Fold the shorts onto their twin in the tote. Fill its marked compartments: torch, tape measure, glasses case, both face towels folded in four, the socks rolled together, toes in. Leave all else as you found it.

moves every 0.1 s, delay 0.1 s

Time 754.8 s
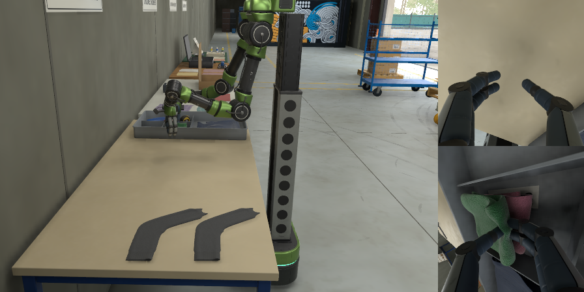C519 R434676850499582443501557582002t500483645i512502645m488502645e510616861 L440651725501600497459503591036t500527646i512474646m488473646e527622730

hold
hold
hold
hold
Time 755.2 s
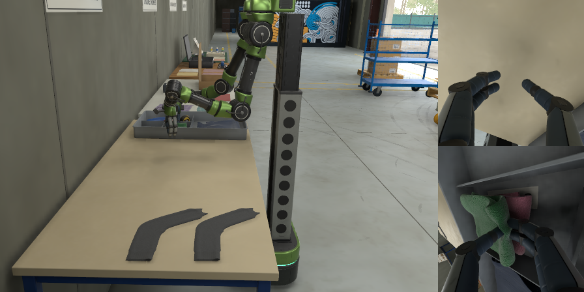C519 R434677850499582443501557582002t500483645i512502645m488502645e510616861 L440651725501600497459503591036t500527646i512474646m488473646e527622730

hold
R501499499
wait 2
R501499500504500500500t500525487i500484491m500484491
R501499502509500500500t500513494i500499497m500499497
R501499503513500501500t500497500i500516501m500516501
R501499504514500501500t500491501i500521502m500521502
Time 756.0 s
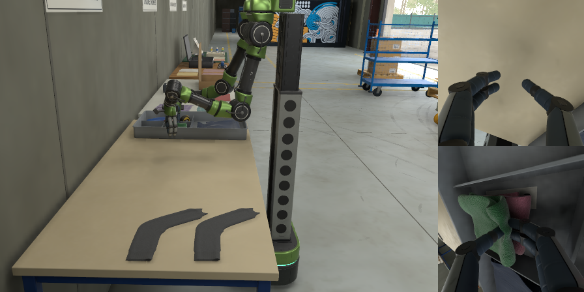C519 R434677850499585447501553585004t500484644i512505645m488505645e511616861 L440651725501600497459503591036t500527646i512474646m488473646e527622730

R501498504515500501500t500489501i500520501m500520501
R501498504515500500500t500491501i500512500m500512500
R501498504515500500500t500497500i500504500m500504500
R501498504515500500500m500499500
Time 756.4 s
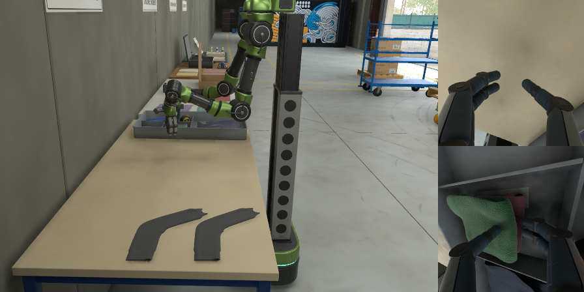C519 R434677852499593462501538593035t500473645i512526646m488526646e514618858 L440651725501600497459503591036t500527646i512474646m488473646e527622730

R500497504515500501500t500501500i500499500
R501497504514500501500i500499500
R501498503510500501500
Rt500501500
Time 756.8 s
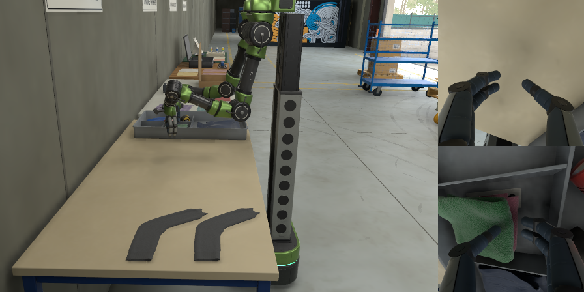C519 R434676853500598478501522598034t500474645i512525646m488525646e516619855 L440651725501600497459503591036t500527646i512474646m488473646e527622730

hold
R501499500
Rt500501500
hold
Rt500500501i500501500m500502500
R501495500t500495500i500505500m500506500
R501489500501500500500t500494500
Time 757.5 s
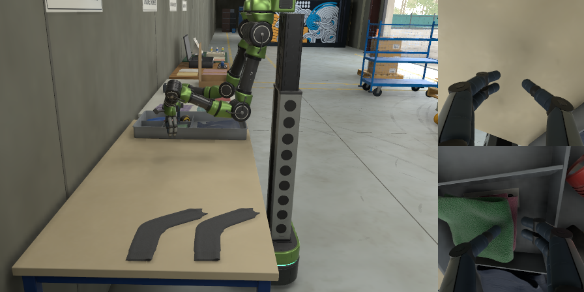C519 R434676854499598481501519598034t500474646i512525646m488525646e517619855 L440651725501600497459503591036t500527646i512474646m488473646e527622730

R501479499503500500500t500494500
R501470499505500500500t500498500m500501500
R501459495505502500500
R502451490505506500500
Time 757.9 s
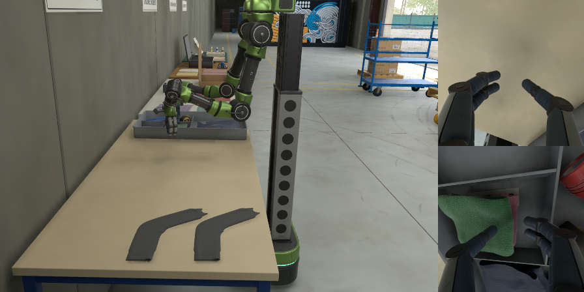C519 R434671854500599483501517599045t500468646i512530647m488530646e517619854 L440651725501600497459503591036t500527646i512474646m488473646e527622730

R503448481505509500500t500501500
R505449472505510500500
R505455466504509500500
R505463465503508500500
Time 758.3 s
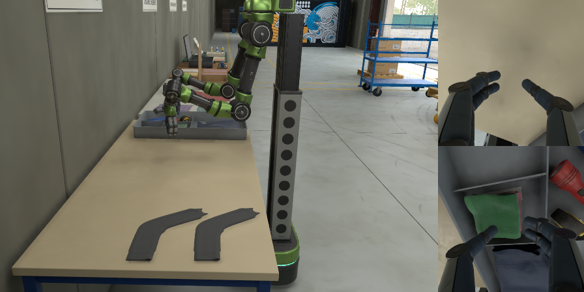C519 R434655849499599490509510599044t500469646i512530647m488530646e518620852 L440651725501600497459503591036t500527646i512474646m488473646e527622730

R505473469502507500500
R504481475501505500500
R503488483
hold
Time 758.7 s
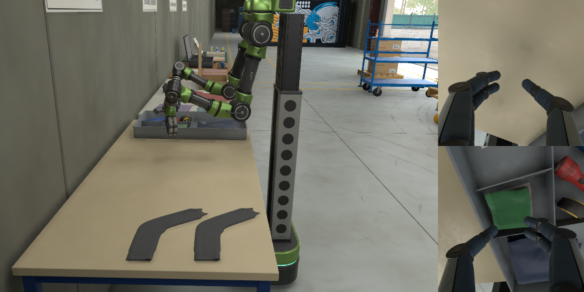C519 R435645838498600493517507598044t500469646i512530647m488530646e519620849 L440651725501600497459503591036t500527646i512474646m488473646e527622730

R502497496
hold
hold
hold
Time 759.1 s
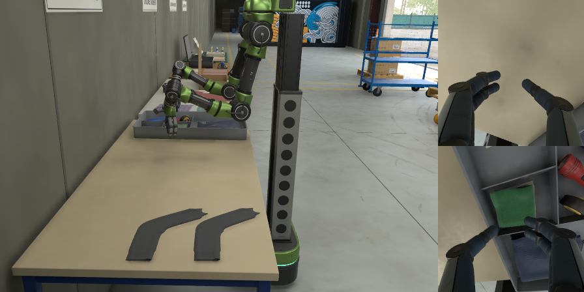C519 R435643836498600493518507598044t500469646i512530647m488530646e519620848 L440651725501600497459503591036t500527646i512474646m488473646e527622730

L501499500
R501495501e498494500 L501494500e499495500
R501487501e498487500 L501486500e499487500
R501477500e498478500 L501477500e498479500
R501469500e497473500 L501469500e497474499
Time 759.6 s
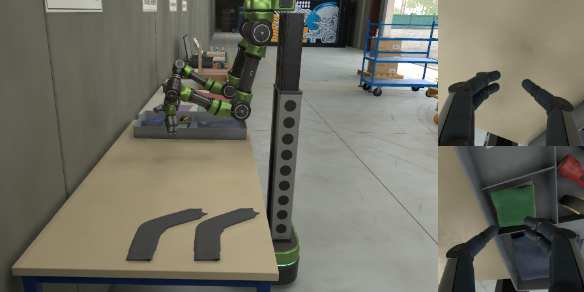C519 R435641836498600493518507598044t500469646i512530647m488530646e519619848 L440648725501600497459503591036t500527646i512474646m488473646e527621730

R501467500e497472500 L501468500e497472499
R501468500e497472500 L501468500e498472499
R501471500e498472500 L501471500e499472500
R501472500e499472500 L501472500e499472500
